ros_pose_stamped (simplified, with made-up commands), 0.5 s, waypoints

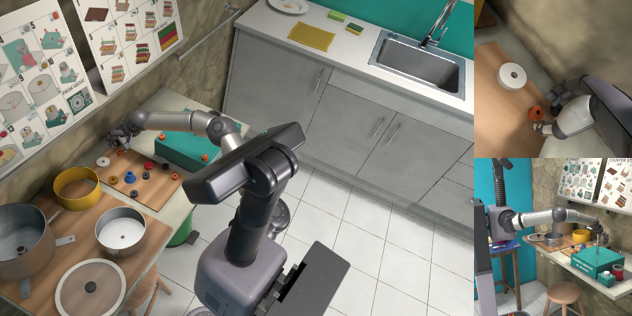R 683 -186 45, 0 0 -100, 98 19 0, 36, tips 13 15 105, 20 64 106, 5 64 105, -8 34 55. Base. Camera -66 347 1020, 31 -60 -74, -79 -60 16
pose: {position: {x: 0.6834, y: -0.1858, z: 0.0451}, orientation: {x: 0.635, y: 0.772, z: 0.001, w: 0.001}}
gripper: {position: 0.0362}
thumb: {thumb_x: 0.0127, thumb_y: 0.0150, thumb_z: 0.1048}
index: {index_x: 0.0200, index_y: 0.0640, index_z: 0.1058}
middle: {middle_x: 0.0050, middle_y: 0.0635, middle_z: 0.1053}
ring: {ring_x: -0.0085, ring_y: 0.0340, ring_z: 0.0553}
base: {forward: 0.0000, left: 0.0000, turn_left: 0.000}

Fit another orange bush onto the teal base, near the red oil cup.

pose: {position: {x: 0.6834, y: -0.1853, z: 0.0238}, orientation: {x: 0.635, y: 0.773, z: 0.001, w: 0.001}}
gripper: {position: 0.0201}
thumb: {thumb_x: 0.0128, thumb_y: 0.0233, thumb_z: 0.1049}
index: {index_x: 0.0201, index_y: 0.0528, index_z: 0.1059}
middle: {middle_x: 0.0049, middle_y: 0.0556, middle_z: 0.1054}
ring: {ring_x: -0.0085, ring_y: 0.0339, ring_z: 0.0550}
